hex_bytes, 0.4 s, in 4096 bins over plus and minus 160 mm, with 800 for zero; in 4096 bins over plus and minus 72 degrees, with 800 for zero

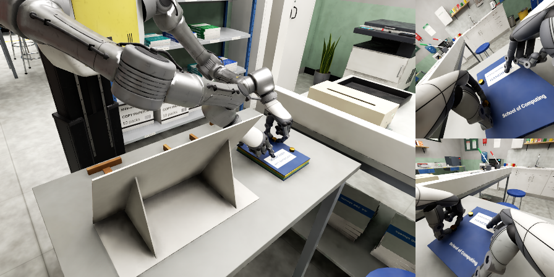R 199 527 757, 29 85 44, 81 3 -59, 73, tips 9 -10 132, 16 111 135, 7 47 81, -11 43 72. L 279 535 828, 2 100 -3, -71 4 70, 7, tips 17 -34 122, 19 -66 124, 6 -47 80, -11 -44 71. Base. Camera 565, 2 55 84, 100 -4 0

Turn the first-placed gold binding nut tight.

8028018038008008007148008008008008008008008008008008008008047FA81C7F282DCFEFFF80A7A87E98118327DE8028047E18008007E5800800800
